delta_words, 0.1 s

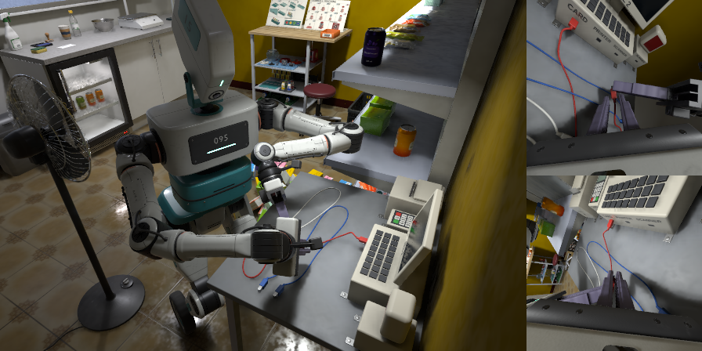R 103 666 631, 40 67 62, -10 70 -70, 7. L 71 665 656, 31 65 -69, -10 -71 -70, 23. Base. Camera 745, -1 56 83, 100 2 0

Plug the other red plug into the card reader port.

R right 0 close 7 L right 4 down 6 near 8 tipaway 0
